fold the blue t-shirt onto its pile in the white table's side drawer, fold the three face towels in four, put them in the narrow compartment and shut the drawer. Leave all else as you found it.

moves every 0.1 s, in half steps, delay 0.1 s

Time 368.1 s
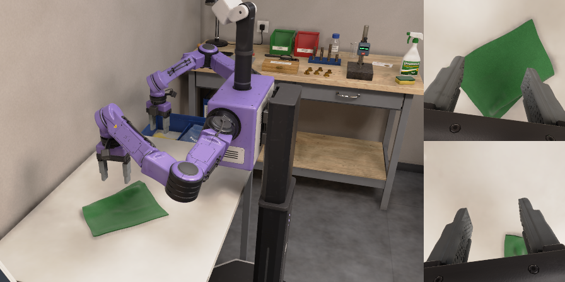C527 R446715680501600500591499458054e494652748 L425703566502600497402502517062e482666509

R465520416500448500500e435530439 L548548554493460496494
R465520416499448502500 L550548555493460496500
R465520416498446501497 L548550554493462496500
R461526420498446501500 L550556550495462494500
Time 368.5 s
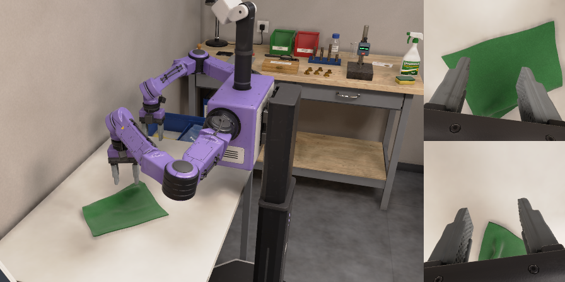C527 R442718669501600501598499481051e487655741 L432709573504600494400504499056e480665509

R460530425498446501500 L548562548495462496496
R460534432500448500500e459540435 L551566547495462496500
R459536435499448502500e461544434 L551568547495464496500
R461536436499448502500e465546435 L551568547495464496500
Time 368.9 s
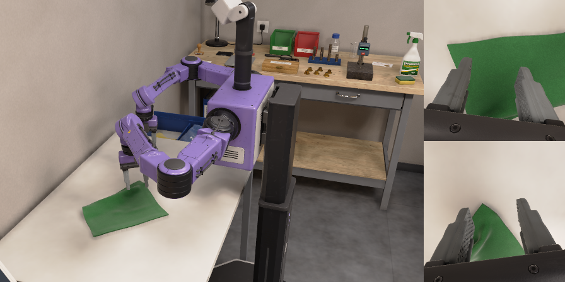C527 R436722658501600500600499509051e479659731 L439719581507599492403506478052e476665511

R459536435499448502497e470546433 L549568546497464497496e476498512
R459536435499448502500e476544428 L549568544495464496500e460506521
R462536439500450500500e477542430 L548564543497466497500e462508524
R472528454500462500500 L536548532497474497500e467508519
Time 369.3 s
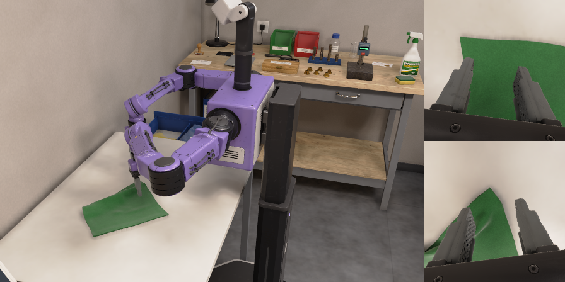C527 R429728647501600501592499539048e473668717 L448730588512599491409507458048e468665515

Le484506512
L510510509
hold
hold
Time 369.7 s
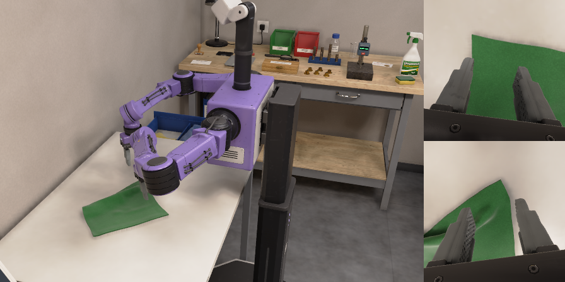C527 R427730643501600501588499547048e472670713 L450734591513599491413507452048e466666516

L500500500
hold
hold
R501516498499488502495 L506512500500498500496
R500534494500478500490 L510526501499496502491
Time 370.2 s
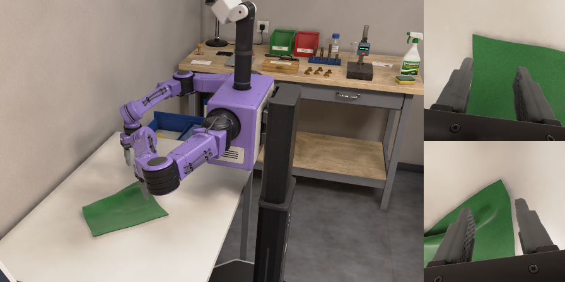C527 R427730643501600501588499547047e472670713 L450734591513599491413507452048e466666516

R501552490500468500500 L516538503499494502500
R500558487500464500496 L516542503499494502495
R500560485500462500500e503544484 L518542501499494502500
R502560488500464500500e505546485 L518542501499494502500
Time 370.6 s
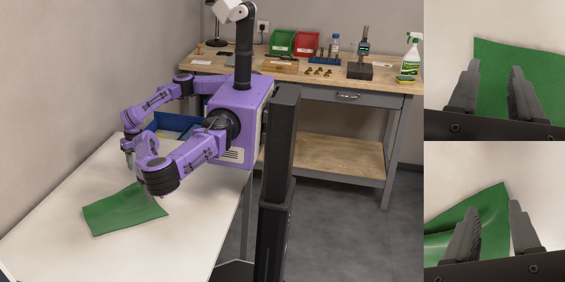C527 R427737642501600501580499561034e472675711 L452739591512599491414506449034e465667517

R503556490500474500500e506544487 L516544501499496504500
R502554494 L512546502500498508500
R501550498 L508548500501500511500
R500548500 L508546502501500511500
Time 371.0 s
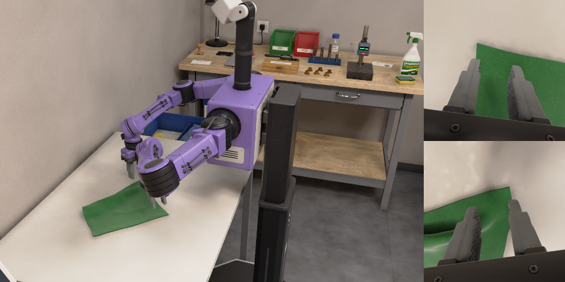C527 R427746641501600501571499571034e473681709 L454746591510599491415504448034e465669517

R500540500 L506540502502500509500
R500532500 L504532501502500507500
R500526500 L502524501
R500522500 L501520498503500503500
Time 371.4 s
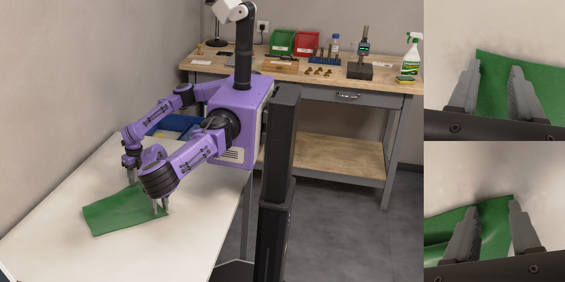C527 R427752641501600501570499571034e474683708 L455752591506599491415501448034e464670518

hold
hold
L500506500
hold
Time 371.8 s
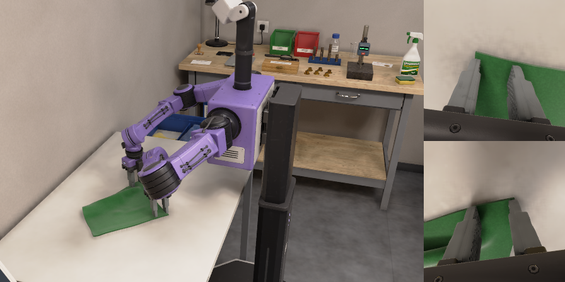C527 R427754640500600500570500571034e474684708 L455754591504600493415500448034e465670517

hold
hold
R500506500500500500492 L500504500501500498492
hold
hold
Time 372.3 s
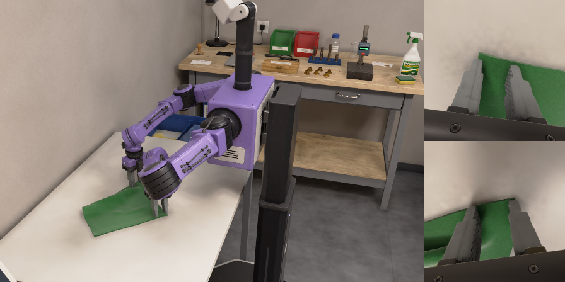C527 R427754640500600500570500571027e474684708 L455754591504600493415500448026e465671517

hold
R501506502501500498495 L500506500498500499495
hold
R501506502501500498494 L500506500498500499493
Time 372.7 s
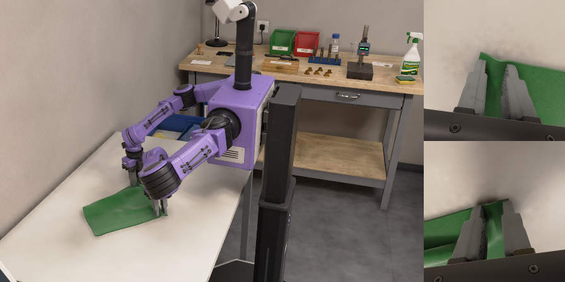C527 R427754640500600500570500571022e474684708 L455754591504600493415500448022e465671517

hold
R499506502500500500494 L500504500501500498495
hold
R499506502500500500497 L500506500501500498496
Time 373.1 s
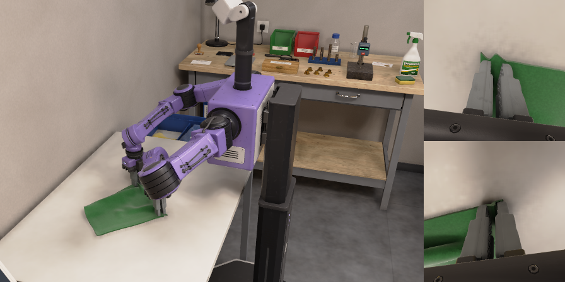C527 R427754640500600500570500571010e474684708 L455754592504600493415500448011e464671517

hold
hold
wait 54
R494492505e500502500 L493492502498500499500
R489480507 L487480502497500497500
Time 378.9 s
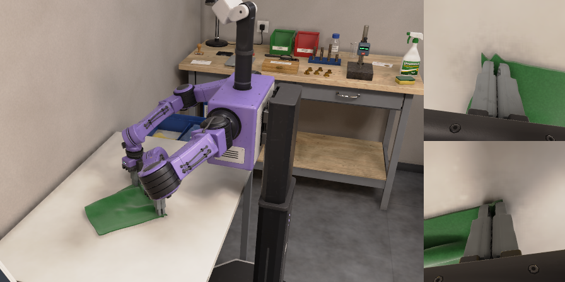C527 R427754640500600500570500571006e474684709 L455754592504600493415500448006e464671517

R484466510 L480466504495500496500
R484456512500504500500 L477456508495502496495
R487444517500514500500 L474446509497506497500
R490434520500526500500e495464517 L467436511498514499500
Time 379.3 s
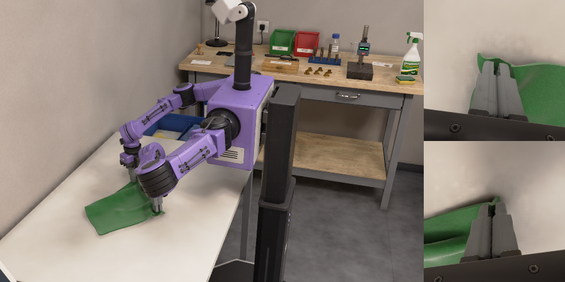C527 R424748642500600500571500570006e473682710 L452748592506599490414500448003e463669518

R491426524500536500500e496458522 L463428512500518500500
R492424527501542498500e498454522 L461424513500522500500
R491422529501544498500e499452523 L461422513500522500500
R494422527501546498500 L461422513500522500500e487482509
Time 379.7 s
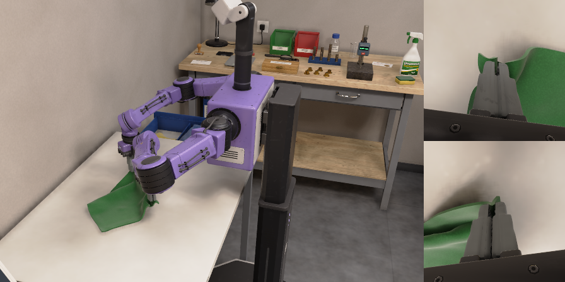C527 R423737646500600500584500555006e473675713 L446737594505599490410501457003e461666519

R493422529500546500500 L461422513501522502500e488486511
R498422527500544500500 L461422513501524502500
R516418524500540500500 L471420512502526501500
R537416522500538500500 L486418511504530501500
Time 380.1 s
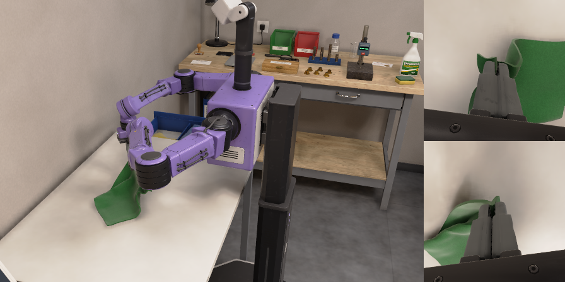C527 R422725650500600500594500534006e473667717 L440725596503599490405500468003e460663520

R557416519500536500500 L498416508504532501500
R567414520501534498500e524434547 L504414507504532501500
R570414519501534498500 L507414506504532501500
R570414517501532498500 L506414508504534499500
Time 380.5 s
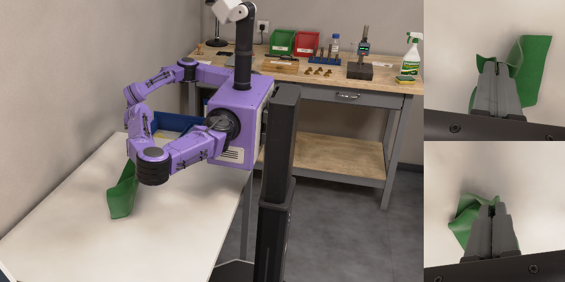C527 R431712653500600500599500516006e476656724 L440712597501600492401500484003e460660520

R570416517501532498500 L504416507504534499500
R570416517501532498500e536428534 L506416508504534499500
R569418512501532498500e536432527 L508418507504532499500
R568420510501530498500 L510420509504530499500
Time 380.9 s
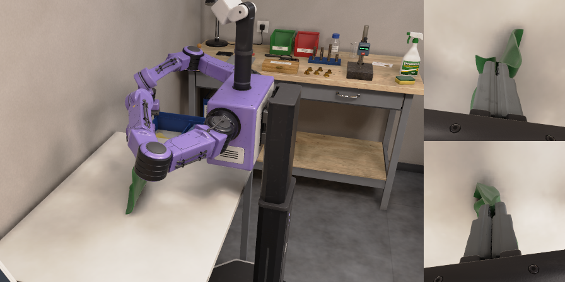C527 R442699656500600500600500499005e482645730 L441699598500600495400500501003e460656521

R567424506501528498500 L512424510504528499500
R566426503501526498500 L512426510504528499500
R566426503501526498500 L514428510504526499500
R566426503501526498500e543440511 L514426510504526499500
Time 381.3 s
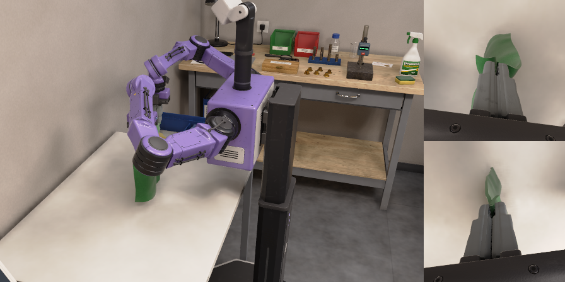C527 R452687656500600500599500484005e488635732 L443687600500600497401500516003e460652522

R566426503500526500500e545444511 L514426510504526499500
R562430502500524500500 L512430510504526499500
R548448502500518500500 L508448507504520499500
L505470504502512499500
